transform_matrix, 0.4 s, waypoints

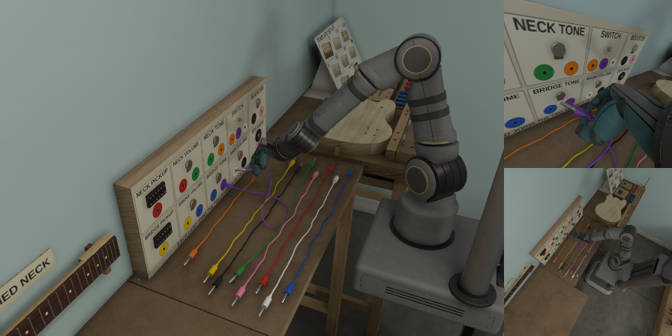R 521 -8 133, 45 33 -83, 56 -82 -2, 3, tips 15 27 90, 15 47 92, 5 38 53. Base. Camera 65 917 797, 37 -76 -53, -90 -43 -2
matrix: 0.690 0.565 0.452 0.521 0.456 -0.825 0.334 -0.008 0.561 -0.024 -0.827 0.133; gripper: 0.003; thumb: 0.015 0.027 0.090; index: 0.015 0.047 0.092; middle: 0.005 0.038 0.053
base: 0.000 0.000 0.000

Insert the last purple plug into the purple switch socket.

matrix: 0.866 0.106 0.488 0.540 0.054 -0.991 0.119 -0.137 0.496 -0.077 -0.865 0.156; gripper: 0.000; thumb: 0.017 0.043 0.081; index: 0.018 0.032 0.081
